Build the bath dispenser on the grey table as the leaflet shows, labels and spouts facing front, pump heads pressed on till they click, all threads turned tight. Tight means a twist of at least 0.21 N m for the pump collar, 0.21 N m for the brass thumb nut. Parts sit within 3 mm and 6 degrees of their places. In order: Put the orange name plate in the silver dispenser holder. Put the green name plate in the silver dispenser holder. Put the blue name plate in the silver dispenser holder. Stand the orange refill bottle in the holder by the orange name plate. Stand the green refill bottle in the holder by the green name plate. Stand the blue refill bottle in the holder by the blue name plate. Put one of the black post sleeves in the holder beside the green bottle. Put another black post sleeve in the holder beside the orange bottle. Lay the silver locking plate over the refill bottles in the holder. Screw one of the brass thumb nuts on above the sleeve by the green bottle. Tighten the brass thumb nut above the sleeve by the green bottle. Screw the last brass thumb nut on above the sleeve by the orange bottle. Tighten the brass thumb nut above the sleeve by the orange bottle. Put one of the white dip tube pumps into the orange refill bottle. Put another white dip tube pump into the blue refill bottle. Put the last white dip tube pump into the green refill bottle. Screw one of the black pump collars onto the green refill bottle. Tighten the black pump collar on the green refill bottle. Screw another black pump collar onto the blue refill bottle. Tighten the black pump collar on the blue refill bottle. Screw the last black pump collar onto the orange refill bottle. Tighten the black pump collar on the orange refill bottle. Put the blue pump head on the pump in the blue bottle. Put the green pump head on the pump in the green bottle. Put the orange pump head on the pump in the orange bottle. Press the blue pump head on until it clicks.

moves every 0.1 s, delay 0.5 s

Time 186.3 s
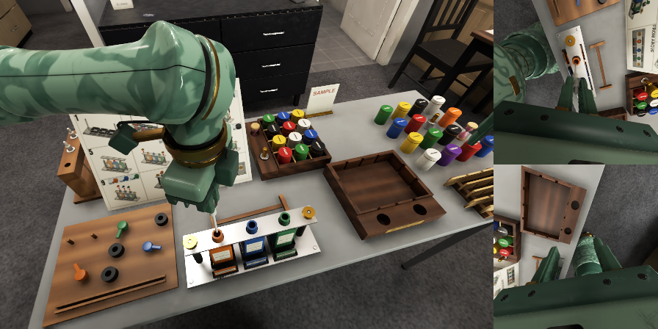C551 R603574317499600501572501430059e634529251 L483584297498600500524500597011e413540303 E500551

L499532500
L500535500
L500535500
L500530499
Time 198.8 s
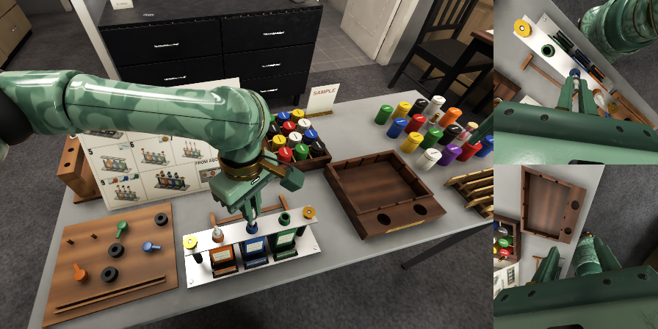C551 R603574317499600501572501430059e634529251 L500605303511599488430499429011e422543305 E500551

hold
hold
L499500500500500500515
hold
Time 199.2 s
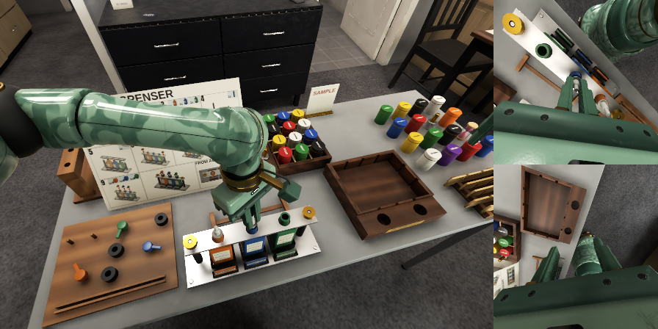C551 R603574317499600501572501430059e634529251 L500612303511599488430499429011e422548305 E500551

hold
hold
L500492499
L500479499
L494470503500497500500
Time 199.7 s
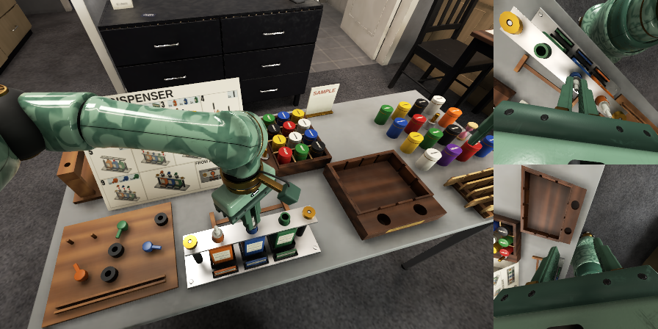C551 R603574317499600501572501430059e634529251 L500613303511599488430499429012e422549305 E500551

L482468509500491499500
L468470517499484498500
L456472524498479498500
L450473527498476498500
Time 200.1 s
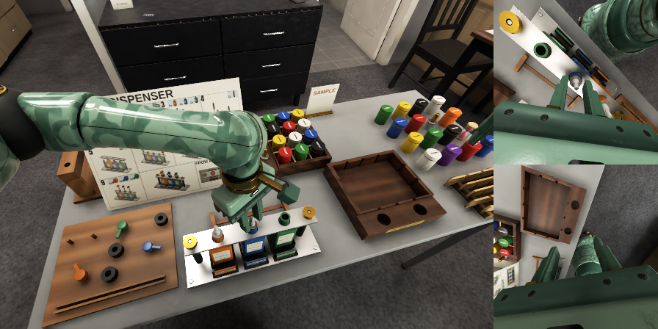C551 R603574317499600501572501430059e634529251 L499612303511599488430499429026e422549305 E500551

L447474529499474498500
L446476530499473498500
L445478530499473498500
L445479530499473497500
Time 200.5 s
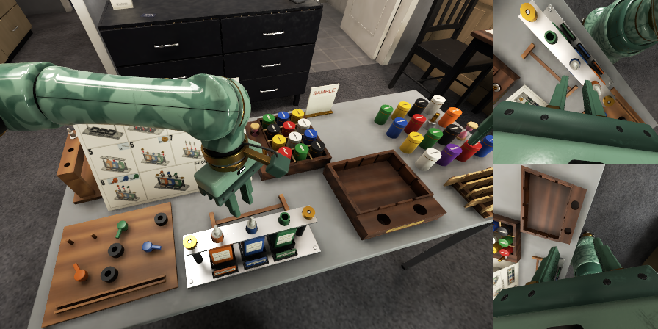C551 R603574317499600501572501430059e634529251 L492599306514598490440500420026e413540303 E500551

L444480531500473497500
L444481531500473498500
L443482532500473498500
L443484532501473498500
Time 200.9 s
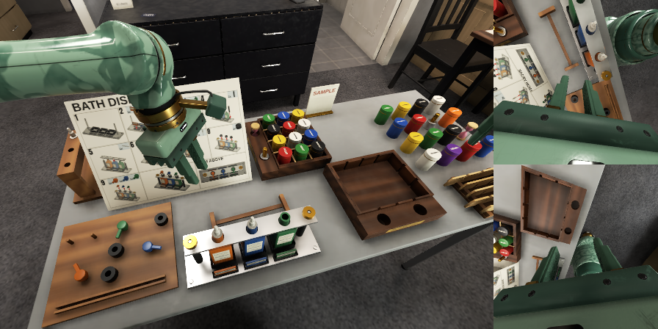C551 R603574317499600501572501430059e634529251 L471588318521598495472501404026e393533293 E500551

L442486532502472498500
L442488532502472498500
L441491533502472497500
L440494534502472498500e496497493
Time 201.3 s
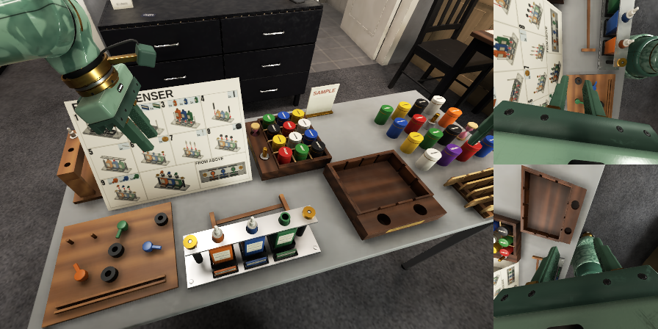C551 R603574317499600501572501430059e634529251 L447580330526596504512501401026e380531280 E500551

L440497533502472498500
L440501533503472499500
L440509533504472499500
L443518532504473499500
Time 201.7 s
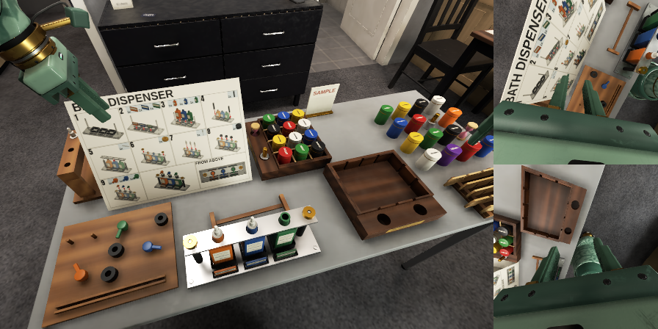C551 R603574317499600501572501430059e634529251 L423574343526595516549501413026e374531272 E500551

L447529529503475499500
L456541523503479500500
L470553516502486501500
L483555509502492501500e505520507
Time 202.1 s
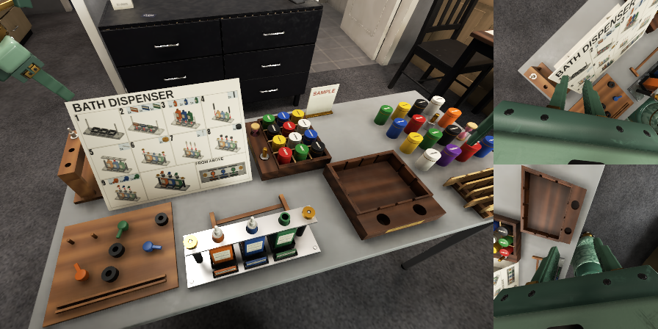C551 R603574317499600501572501430059e634529252 L397573357521594528580500440026e373531271 E500551

L494548504e504517506
L499531501501499501500
L501514500
L501504500
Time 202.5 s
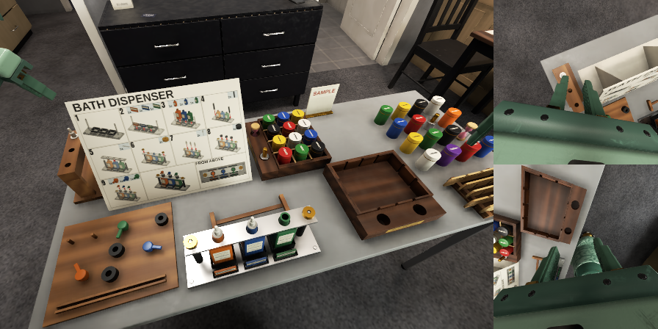C551 R603574317499600501572501430059e634529251 L375584368512592537596499471026e375536275 E500551

hold
hold
hold
L501508499
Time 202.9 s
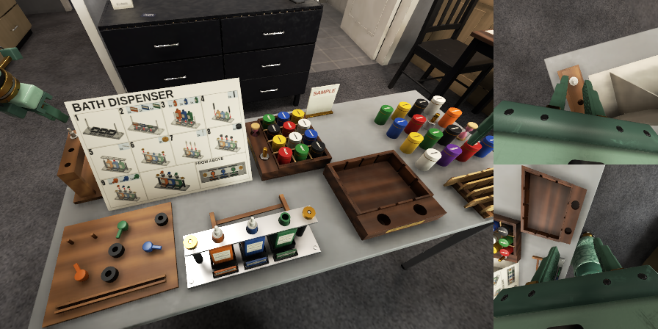C551 R603574317499600501572501430059e634529251 L370603370508592539598500478026e377543278 E500551

L501517499
L500522500
L499521500
L500519499
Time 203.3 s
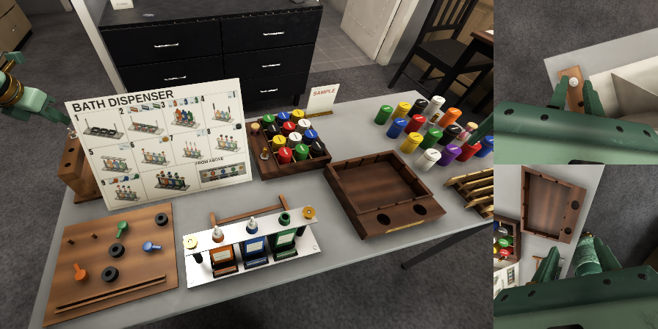C551 R603574317499600501572501430059e634529251 L371604370508592539598501478026e378543278 E500551

L500516499
L500510499
hold
hold
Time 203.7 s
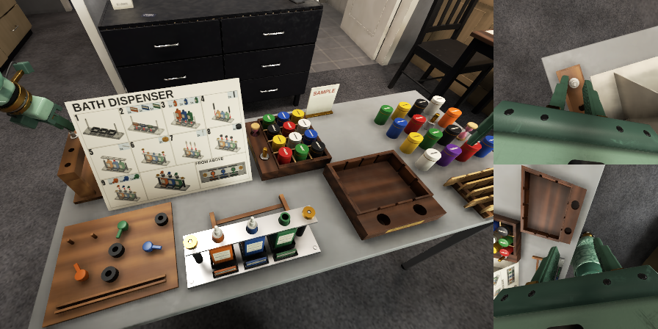C551 R603574317499600501572501430059e634529251 L371611370508592539598501478026e378546279 E500551

hold
L500499500500500500474
hold
hold
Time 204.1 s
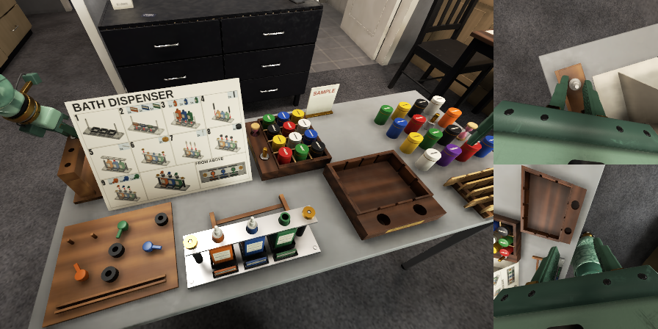C551 R603574317499600501572501430059e634529251 L371617370508592539598501478026e380549279 E500551

hold
L500493499
L500480500
L500466500
L501457500
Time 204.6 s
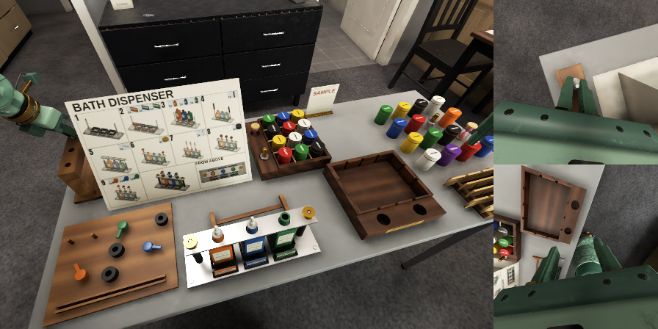C551 R603574317499600501572501430059e634529251 L371617370508592539598501478011e380549280 E500551

L501453500e495478496
L500453500e497478498
L500451500e499479499
L500446500e502477503
L503441499499501500500
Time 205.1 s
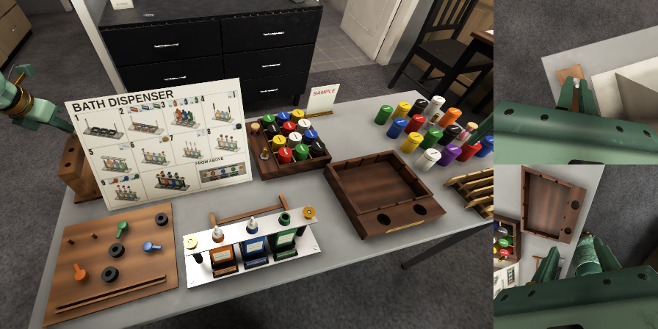C551 R603574317499600501572501430059e634529251 L371609370508592539598501478011e378546278 E500551

L508438498500502500500
L517440494500505500500
L528444489500508500500
L538452484499512500500
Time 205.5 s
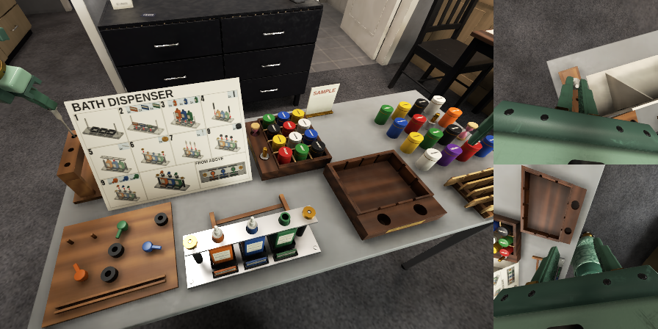C551 R603574317499600501572501430059e634529251 L371589370508592540598501478011e376537277 E500551

L548461480499515500500
L556472476499517500500
L560482474499518500500e497490491
L561490473499519499500
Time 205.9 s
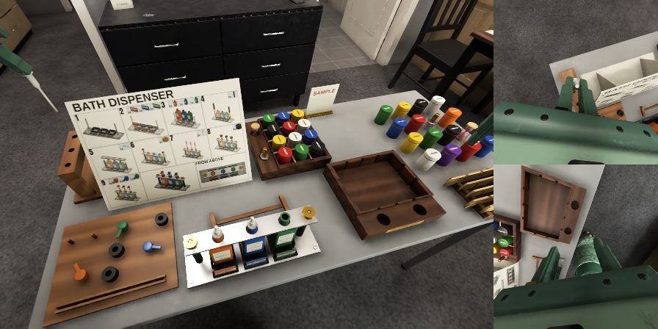C551 R603574317499600501572501430059e634529251 L374565369510591539597501475011e378527277 E500551

L562496472499520499500
L563501472499520499500
L562505472499520499500
L562509472499520499500
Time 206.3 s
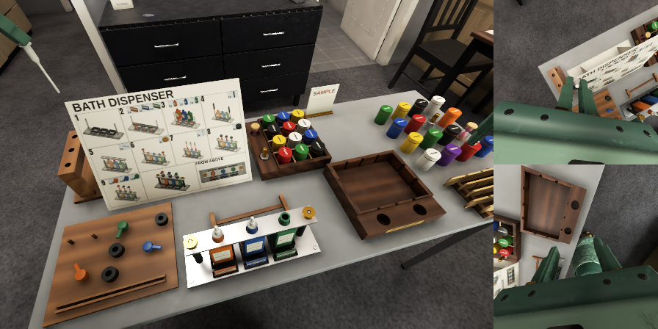C551 R603574317499600501572501430059e634529251 L393548362516592537590502457011e377521274 E500551

L562511471499520499500
L562513471499519499500
L561515472500519499500e514499516
L560517472500519499500
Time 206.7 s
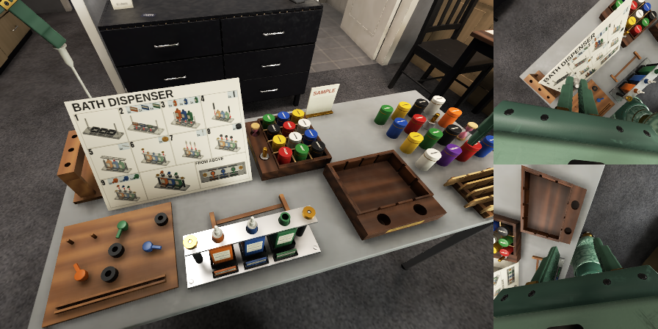C551 R603574317499600501572501430059e634529251 L418545351525592531575502434011e376519273 E500551

L559519472500519499500
L559520472499519499500
L559522472499519499500
L558523472500519499500
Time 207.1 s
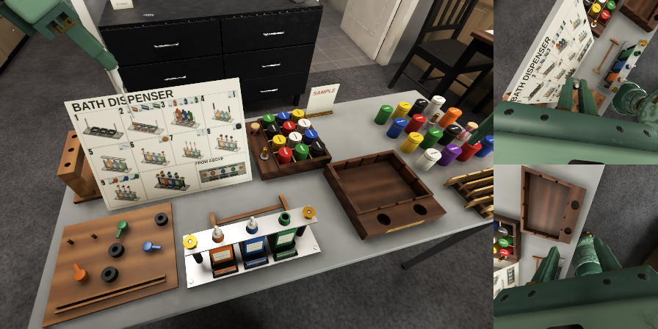C551 R603574317499600501572501430059e634529251 L444549340532592522555501416011e380519277 E500551

L558523472500518499500
L557524472500518499500
L556526473500518499500
L555528473500518499500
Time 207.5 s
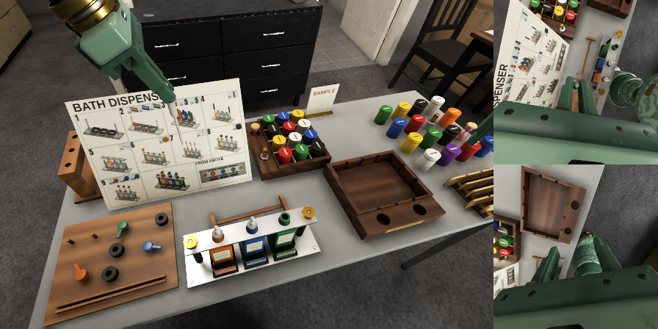C551 R603574317499600501572501430059e634529251 L468557330537592513530501405011e388520286 E500551

L553529474500517499500
L546528477500514498500
L534525482500510498500
L520517489500507499500
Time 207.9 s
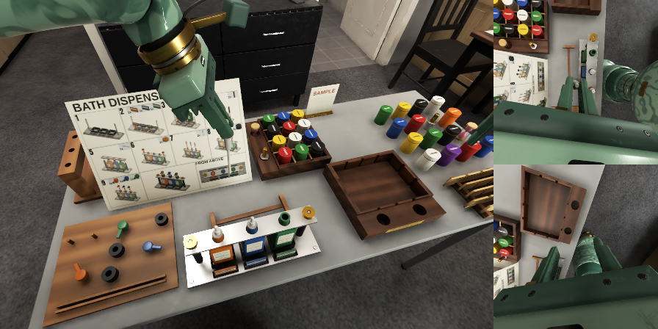C551 R603574317499600501572501430059e634529251 L492567319538592503505501400011e403524297 E500551

L509508494
hold
hold
hold
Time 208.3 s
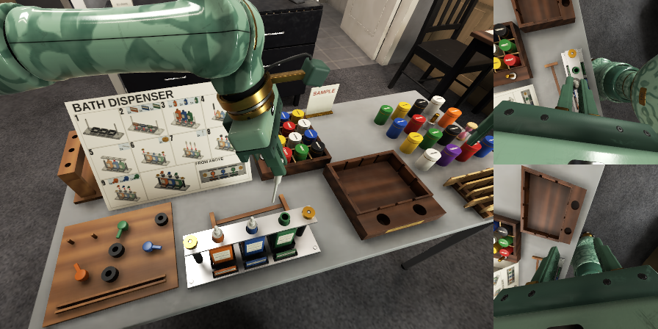C551 R603574317499600501572501430059e634529251 L513579310538592494481501402011e421531305 E500551

L498508500499500498500
L497517501498500497500e491513499
L497527500e493518499
L498532500e496522499
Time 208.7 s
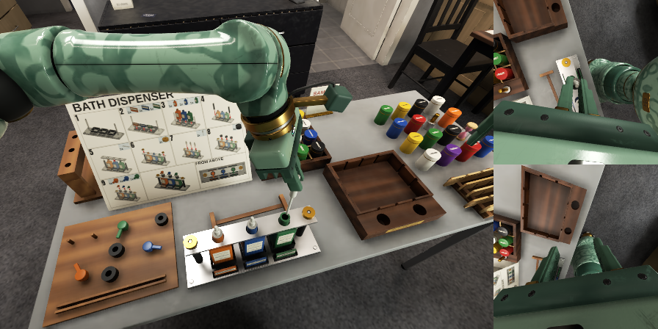C551 R603574317499600501572501430059e634529251 L519583307538592492475501403011e426535306 E500551

L499536499
L500535500
L500530500
L499524500
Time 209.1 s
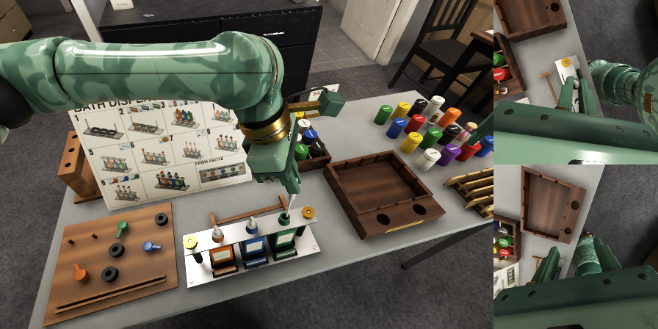C551 R603574317499600501572501430059e634529251 L518587308540591490475500403011e424538306 E500551

L499519499
L500515499
L500513500
L500511500
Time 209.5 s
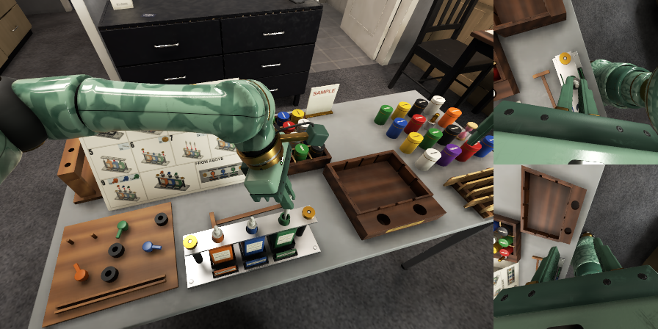C551 R603574317499600501572501430059e634529251 L518601307540591490475500403011e424547305 E500551

hold
L499502499500499500500
hold
hold
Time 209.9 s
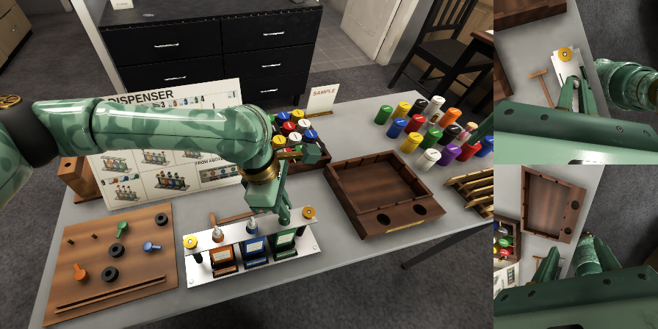C551 R603574317499600501572501430059e634529251 L517610307540591490475500403011e424553304 E500551

L500500500500500500500
hold
hold
hold
